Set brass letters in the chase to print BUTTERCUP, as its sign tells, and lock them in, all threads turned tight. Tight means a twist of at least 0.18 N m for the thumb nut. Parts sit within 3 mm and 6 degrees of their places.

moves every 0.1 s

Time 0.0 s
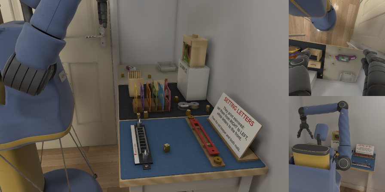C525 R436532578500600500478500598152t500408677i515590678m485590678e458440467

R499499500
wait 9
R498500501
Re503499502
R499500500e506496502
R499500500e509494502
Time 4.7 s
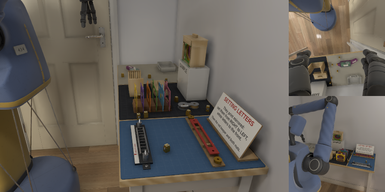C525 R412532586500600500507500600152t500408677i515590678m485590678e415426475

hold
hold
hold
hold
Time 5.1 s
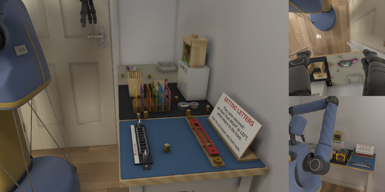C525 R412532585500600500507500600152t500408677i515590678m485590678e415426475

hold
hold
R508504499t500506500i500494500m500494500
R517509498500499500500t500512500i500488500m500488500
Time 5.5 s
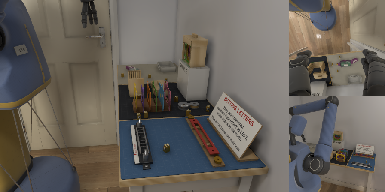C525 R413533585500600500507500600152t500409677i515589678m485589678e416426475

R529514496500498500500i500489500m500489500
R538519495500498500500t500510499i500490499m500490499e513511496
R545523494500497500500t500507499i500490499m500490499e515513496
R549525493500496500500t500506500i500489500m500489500e517514497
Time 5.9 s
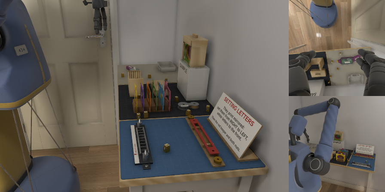C525 R432542582498600500503500600125t500424676i515572678m485572678e421431473

R551525492500496500500t500506500i500488500m500488500e517515498
R552526492500496500500t500507500i500488500m500488500e517516500
R551527493500495500500t500508500i500488500m500488500e517517501
R551526493501495500500t500508500i500488500m500488500e516517503
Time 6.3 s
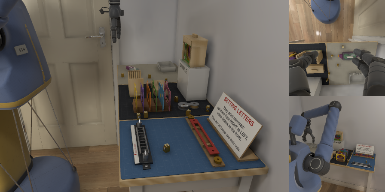C525 R454554579497600500496500600103t500433677i515558678m485558678e428438474

R551526492501495500500t500508500i500488500m500488500e516518504
R551526492500495500500t500509500i500488500m500488500e516519506
R551527492500495499500t500509500i500488500m500488500e516520508
R551528493500495499500t500510500i500488500m500488500e515521510
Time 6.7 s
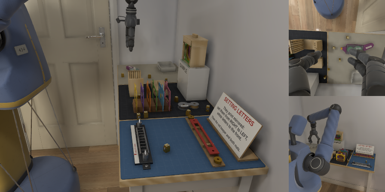C525 R476566575495600500488499599079t500443677i515544678m485544678e435445476

R551527493501495500500t500509500i500488500m500488500e515523512
R551527493501495500500t500511500i500488500m500488500e515523513
R551527493501495500500t500512500i500488500m500488500
R550528493500495499500t500512500i500489500m500489500
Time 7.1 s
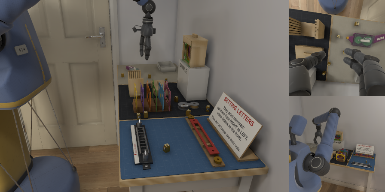C525 R499578572493600501481498598052t500456677i515530678m485530678e441455482

R550529493500496499500t500512500i500495500m500495500
R549529494500496499500t500512500i500496500m500496500
R546528494501496499500t500512500e520541514
R540527494501497499500t500502499i500496499m500496499e522546510
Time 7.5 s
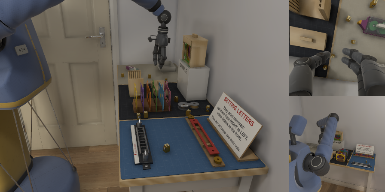C525 R519591569492600501475497597033t500470677i515525678m485525678e448469489

R531525494500498499500t500509497i500491498m500491498e518542509
R521521497t500503500i500499500m500499500e514537508
R510515500t500510498i500495499m500495499e510526505
R503510500t500500501i500505501m500505501
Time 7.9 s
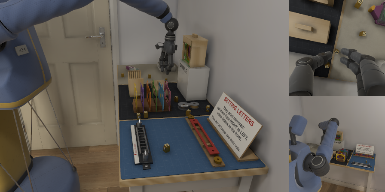C525 R527600568492600501474497596022t500476675i515520677m485520677e454483491

R499504501t500499501
R498502501
hold
R499499500
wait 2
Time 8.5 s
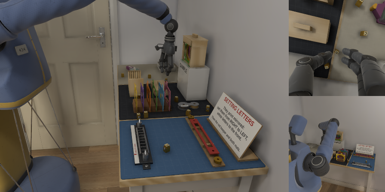C525 R527601568493600501474498596028t500474676i515525678m485525678e455484491

hold
hold
hold
R498498500
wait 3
R498508500
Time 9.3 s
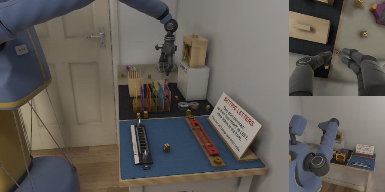C525 R527601568493600501474498596028t500474676i515525678m485525678e455484491

R497517499
R497523499
R498522499
R498515500t500503499i500498499m500498499
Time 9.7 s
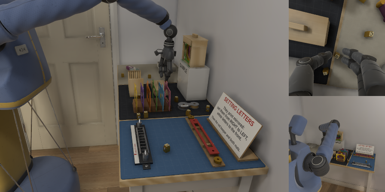C525 R526610567493600501474498596028t500474676i515525678m485525678e457489490

R499508500t500502500i500498500m500498500
R499503500t500503499
Rt500506498i500496499m500496499
Rt500499500i500501500m500501500
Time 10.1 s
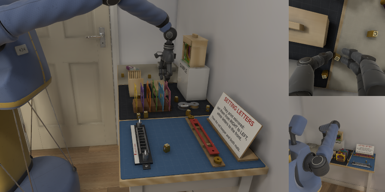C525 R526612567493600501474498596023t500477675i515523678m485523678e457491490

Rt500501500i500499500m500499500
Rt500500502i500499501m500499501
Rt500507501i500491501m500491501
Rt500501500i500499500m500499500
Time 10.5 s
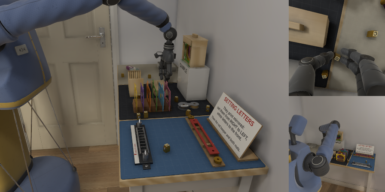C525 R526612567493600501474498596015t500481677i515519678m485519678e457491489

Rt500506498i500495498m500495498
Rt500501500i500499500m500499500
Rt500504499i500496499m500496499
Rt500506498i500494499m500493499
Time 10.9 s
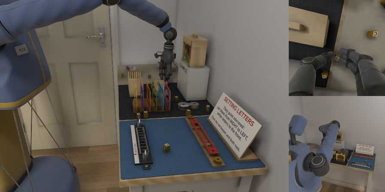C525 R526612567493600501474498596012t500483676i515517678m485518678e457491489

Rt500509497i500493498m500492497
Rt500508497
Rm500492497
Rt500506498m500491497
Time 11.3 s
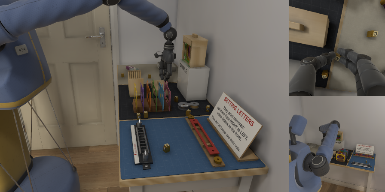C525 R526612567493600501474498596006t500485675i515510676m485517678e457491489

Ri500499500
R499497500
R498489500
R498478498500501500500
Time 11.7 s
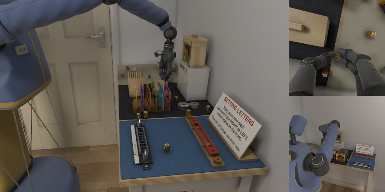C525 R526609567493600501474498597006t500485675i515509676m485517678e457490489

R497467490500503500500
R496460480500505500500e494475480
R494457469500507500500e494471468
R491458460500508500500e495472458
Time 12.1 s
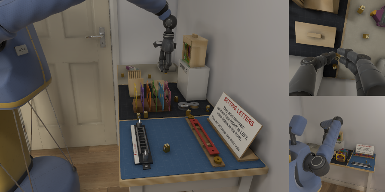C525 R524593557494600501482498598006t500485675i515509676m485517678e455479480

R490463453500509500500e495475451
R490468449500509500500e494479449
R489474445500510501500e493483446
R488480444500511501500e493488446
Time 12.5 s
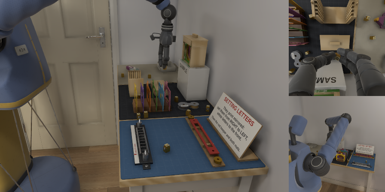C525 R520581535495600503496497600006t500485675i515509676m485517678e452468456

R488485443499512501500e492491446
R488489443499512501500e490494446
R488491442500512500500e489497446
R487492442500512500500e487499446
